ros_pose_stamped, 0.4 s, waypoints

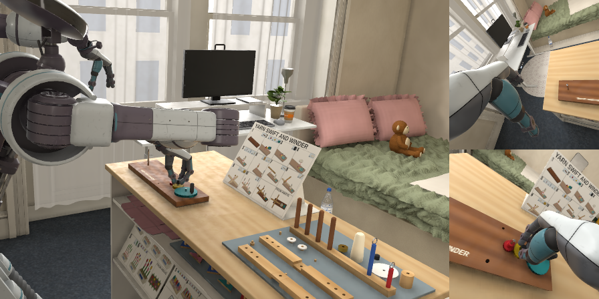R 635 199 63, 0 0 -100, 99 -12 0, 7, tips 21 45 153, 34 73 155, 9 71 154. L 454 576 382, 0 0 -100, -82 -57 0, 119, tips 21 14 152, 30 -130 154, 6 -130 154. Base. Camera -233 -1396 755, 54 79 -29, 84 -54 7
right_pose: {position: {x: 0.6346, y: 0.1991, z: 0.0632}, orientation: {x: 0.748, y: 0.664, z: 0.001, w: 0.002}}
right_gripper: {position: 0.0070}
right_thumb: {thumb_x: 0.0212, thumb_y: 0.0448, thumb_z: 0.1528}
right_index: {index_x: 0.0337, index_y: 0.0731, index_z: 0.1550}
right_middle: {middle_x: 0.0086, middle_y: 0.0713, middle_z: 0.1541}
left_pose: {position: {x: 0.4535, y: 0.5759, z: 0.3820}, orientation: {x: 0.886, y: -0.465, z: 0.000, w: 0.001}}
left_gripper: {position: 0.1190}
left_thumb: {thumb_x: 0.0215, thumb_y: 0.0137, thumb_z: 0.1519}
left_index: {index_x: 0.0299, index_y: -0.1297, index_z: 0.1536}
left_middle: {middle_x: 0.0058, middle_y: -0.1302, middle_z: 0.1545}
base: {forward: 0.0000, left: 0.0000, turn_left: 0.000}

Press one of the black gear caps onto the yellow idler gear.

right_pose: {position: {x: 0.6348, y: 0.1992, z: 0.0550}, orientation: {x: 0.748, y: 0.664, z: 0.001, w: 0.002}}
right_gripper: {position: 0.0000}
right_thumb: {thumb_x: 0.0223, thumb_y: 0.0539, thumb_z: 0.1500}
right_index: {index_x: 0.0324, index_y: 0.0672, index_z: 0.1533}
right_middle: {middle_x: 0.0086, middle_y: 0.0674, middle_z: 0.1523}
left_pose: {position: {x: 0.4535, y: 0.5760, z: 0.3821}, orientation: {x: 0.886, y: -0.465, z: 0.000, w: 0.001}}
base: {forward: 0.0000, left: -0.0001, turn_left: 0.000}
